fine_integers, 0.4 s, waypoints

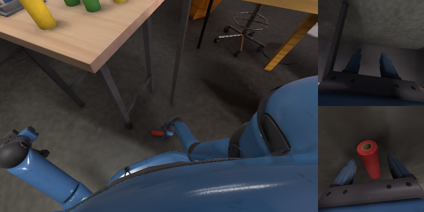R 424 -171 34, 16 39 -90, -92 39 0, 80. L 474 458 487, 68 41 -60, -52 86 0, 47. Base. Camera 94 -23 1051, 48 -17 -86, -34 -94 0
42390,-17143,3406,-15176,23005,3431,7999,47433,45772,48652,-6005,21517,2997,4694,0,0,0

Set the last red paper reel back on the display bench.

42368,-17249,2196,-15038,23107,3279,7999,47431,45777,48690,-6005,21514,2997,4694,-2,-36,3
